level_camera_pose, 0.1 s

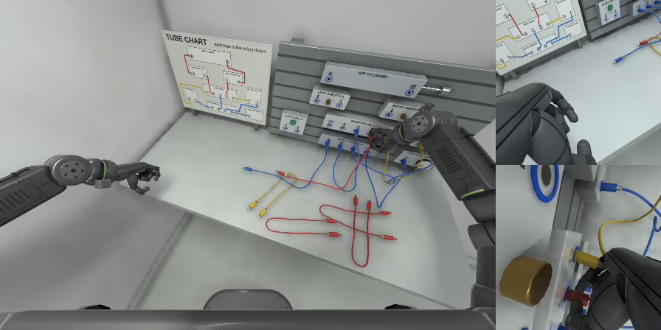R 436 465 501, -47 42 77, 45 87 -20, 2, tips 13 29 90, 15 49 93, 6 38 52, -9 36 47, -19 35 42. L -291 491 309, 34 93 -15, -40 0 -92, 14, tips 14 -21 90, 14 -59 91, 5 -37 62, -8 -34 56, -18 -33 51. Base. Head 0 52. Camera 613, 0 78 62, 100 0 0
R609616375453542577545587480002t500500500i500500500m500500500r500500500l500500500 L427623327534593485460500408014t500500500i500500500m500500500r500500500l500500500 B500500500 E500500

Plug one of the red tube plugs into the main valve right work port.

R609616377452542577545587480000t502499500i501500498m500499504r500499503l500500502 E500499
